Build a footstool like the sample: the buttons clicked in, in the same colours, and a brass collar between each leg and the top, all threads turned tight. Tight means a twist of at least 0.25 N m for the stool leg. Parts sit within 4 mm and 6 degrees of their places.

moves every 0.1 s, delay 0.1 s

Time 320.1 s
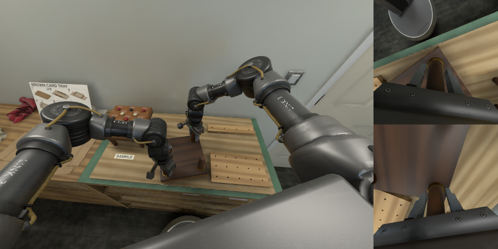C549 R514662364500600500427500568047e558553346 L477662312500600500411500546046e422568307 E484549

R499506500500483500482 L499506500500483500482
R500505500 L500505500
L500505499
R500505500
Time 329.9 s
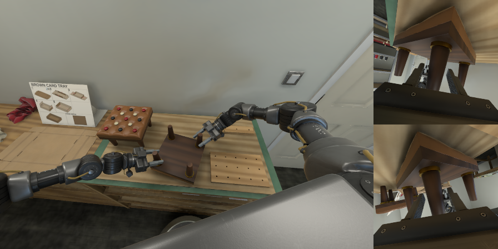C549 R517656351416537459544500410056e601590330 L469656329584537539457501590056e372599263 E484549

R501506499493500515460 L500507499508500485460
R500503499496500508460 L500503500505499492460
R500502499498501503460 L500502499502499497460
R499499500500500501460 L501499500500500499500
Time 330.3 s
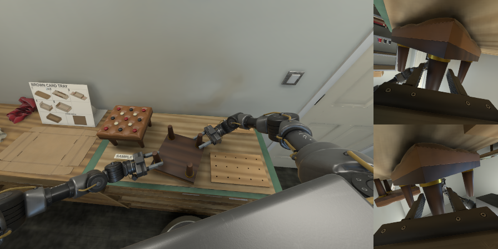C549 R517659351411518458543500410036e596597328 L469659328589517542457500590040e375607259 E484549

R500500499500500500464 L501500500500500500460
L500500501500500500500
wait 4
R500497500 L500496500
R500493500 L500492500e497494503
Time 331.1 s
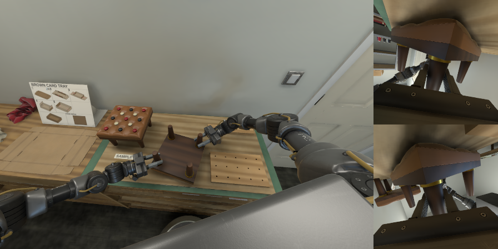C549 R517659351411518458543500410035e596597328 L469659328589517542457500590035e375607259 E484549

R500486499 L500486500
R500479499 L500479500
R500475498 L501475499
R500471498 L500471499
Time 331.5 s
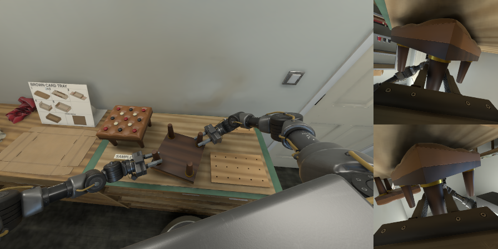C549 R517653351411518458543500410035e600594328 L469653328589518542457501590035e372603259 E484549

R500472499 L500473499
R500477499 L500477499
R501486499 L500486499
L500492499
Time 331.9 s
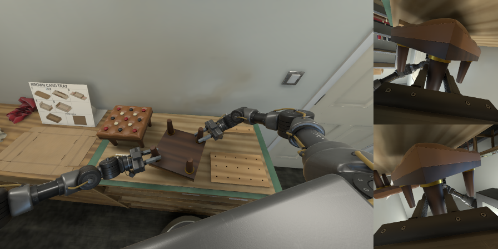C549 R517645351411518458543500410035e605590327 L469645328589518542457500590035e369599258 E484549

R500497498
hold
hold
hold
hold
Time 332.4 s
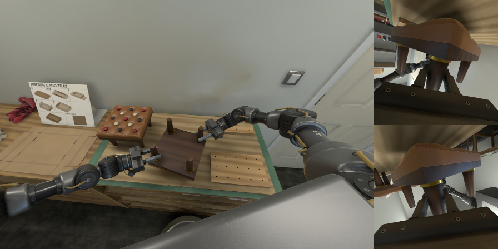C549 R517644351411518458543500409035e605590327 L469644328589517542457500590035e369599258 E484549

R500497497 L501498497
R500497496
hold
hold
hold
